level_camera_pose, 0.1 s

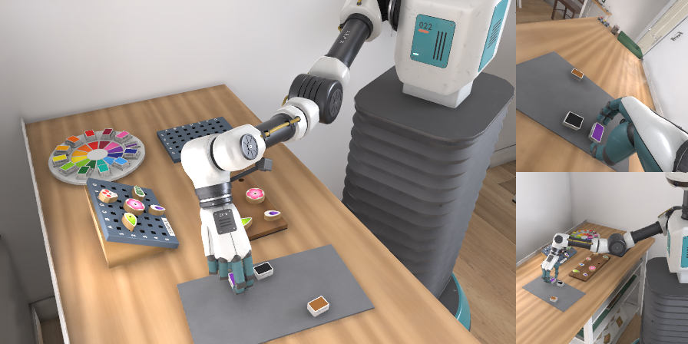R -34 674 615, 0 100 0, 35 0 -94, 40, tips 14 19 124, 24 75 125, 6 75 125, -10 40 66, -22 39 60. Base. Camera 703, 1 58 81, 100 -1 0
R491668404500600500535500406040t500500500i500500500m500500500r500500500l500500500 B500500500

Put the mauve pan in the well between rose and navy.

R492670404500600500535500406041r500500499
